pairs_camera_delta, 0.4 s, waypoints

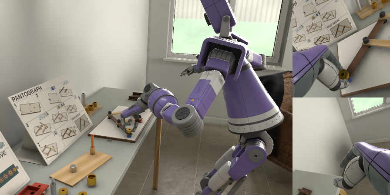R 253 -164 1938, -83 48 28, 15 -29 94, 19, tips 15 23 124, 15 71 126, 7 44 74, -10 40 66. L -82 151 1324, -4 95 31, 100 4 0, 14, tips 16 -26 124, 15 -65 126, 7 -44 70, -10 -41 62. Base. Camera 1422, 4 -95 -30

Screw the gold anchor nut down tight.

R: position x=+0 y=+0 z=+0 grip=-1 thumb thumb_x=+0 thumb_y=+0 thumb_z=+0 index index_x=+0 index_y=+1 index_z=-1 middle middle_x=+0 middle_y=+0 middle_z=-1 ring ring_x=+0 ring_y=+0 ring_z=+0 | L: position x=+0 y=+0 z=+0 grip=-14 thumb thumb_x=-7 thumb_y=-15 thumb_z=-3 index index_x=+6 index_y=+14 index_z=-4 middle middle_x=+0 middle_y=+0 middle_z=+0 ring ring_x=+0 ring_y=+0 ring_z=-1 | base forward=+0 left=+0 turn_left=+0.0
